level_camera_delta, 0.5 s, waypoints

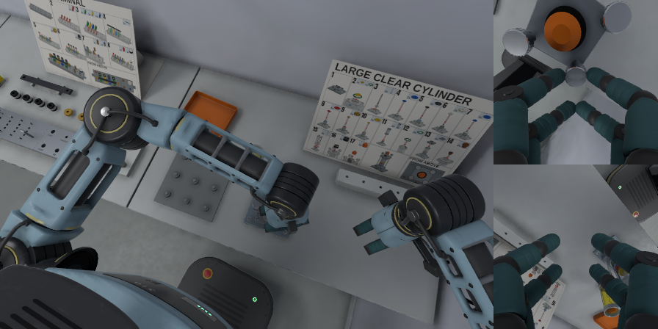R 234 604 95, 0 100 0, -91 0 -42, 30, tips 18 -23 131, 19 23 131, -19 23 131, -19 -23 131. L 51 668 136, 0 100 0, 98 0 19, 20, tips 20 18 131, 19 -18 132, -19 -7 128, -19 7 128. Base. Camera 886, -4 93 38, 100 5 0

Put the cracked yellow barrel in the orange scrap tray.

R500500499500500500501t500500500i500500500m500500500r500500500 L478450557501516499560t499531500i500470499m500460503r500539503 B500500500
